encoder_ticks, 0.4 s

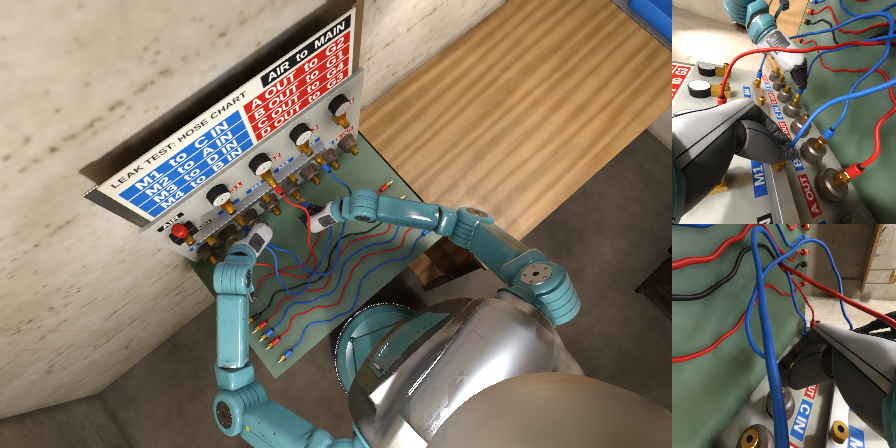R joints 35 19 -45 90 39 -51 -69, 544 -53 941, 70 -6 -71, -5 99 -14, 0, tips 15 36 126, 17 53 126, 6 44 69. L joints 48 28 -42 94 53 -63 -52, 567 117 1037, 54 9 -84, -14 99 2, 0, tips 16 -37 126, 17 -52 126, 6 -46 63. Torso joints 411. Base. Camera 236 106 2104, 19 -16 -97, -64 -77 0
2451,2263,1535,3073,2486,1466,1262,0,15,36,126,17,53,126,6,44,69,2594,2365,1574,3117,2653,1327,1454,0,16,-37,126,17,-52,126,6,-46,63,411,0,0,2048

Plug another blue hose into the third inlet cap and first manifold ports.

2455,2262,1535,3066,2488,1469,1258,0,16,44,123,17,48,124,6,44,70,2597,2364,1577,3108,2642,1340,1448,0,19,-78,105,24,-17,105,6,-46,63,411,0,0,2048
